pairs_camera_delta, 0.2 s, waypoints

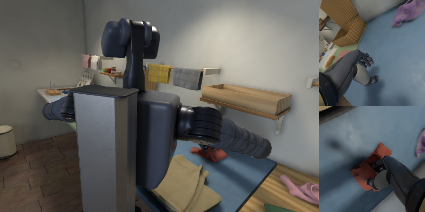R 306 260 1023, 65 76 4, -59 47 66, 19, tips 15 28 124, 21 62 125, 4 62 125, -13 61 122, -29 62 110. L -219 142 1136, -5 95 32, -16 30 -94, 38, tips 15 -20 124, 21 -73 125, 4 -73 125, -13 -74 121, -28 -76 109. Base. Camera 556, 5 -96 -27

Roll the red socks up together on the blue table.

R: position x=-10 y=-7 z=+3 rotation rx=+0.2 ry=+0.5 rz=+0.0 grip=+7 thumb thumb_x=+0 thumb_y=-1 thumb_z=+0 index index_x=+0 index_y=+5 index_z=+0 middle middle_x=+0 middle_y=+4 middle_z=+0 ring ring_x=+0 ring_y=+6 ring_z=+0 little little_x=+0 little_y=+6 little_z=+0 | L: position x=-1 y=+0 z=-1 grip=+1 thumb thumb_x=+0 thumb_y=+0 thumb_z=+0 index index_x=+0 index_y=-1 index_z=+0 middle middle_x=+0 middle_y=+0 middle_z=+0 ring ring_x=+0 ring_y=+0 ring_z=+0 little little_x=+0 little_y=+0 little_z=+0 | base forward=+0 left=+0 turn_left=+0.0
